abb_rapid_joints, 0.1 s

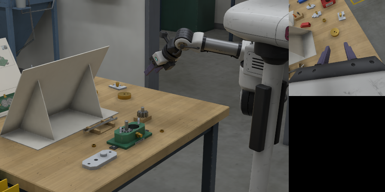R joints 72 93 -79 111 -113 62 43, 841 -124 148, 72 4 -69, 4 -100 -1, 45. Torso joints 597. Base. Camera -517 1130 683, 70 -63 -33, -67 -75 0
MoveAbsJ [72.0,92.9,-79.3,110.7,-112.6,62.2,42.5], vmax, fine, tool0;
g_MoveTo 44.6;
Set_torso [596.7];
Set_base [0.0,0.0,0.0];

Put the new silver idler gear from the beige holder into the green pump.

MoveAbsJ [71.9,92.9,-79.3,110.6,-112.6,62.2,42.5], vmax, fine, tool0;
Set_base [-36.8,33.9,0.1];
